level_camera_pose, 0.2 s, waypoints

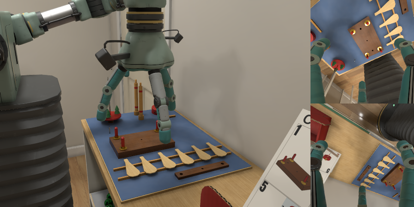R -17 176 442, 0 100 0, -39 0 92, 142, tips 0 -82 147, 71 41 147, -71 41 147. L -17 188 849, 0 100 0, 39 0 -92, 139, tips 0 77 147, 67 -39 147, -67 -39 147. Base. Camera 447, 0 32 95, 100 0 0
R496544361500600500461500592142t500500500i500500500m500500500 L496547462500600500539500408139t500500500i500500500m500500500 B500500500

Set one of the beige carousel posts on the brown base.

L495548467500600500539500408119t500490500i490506500m510506500
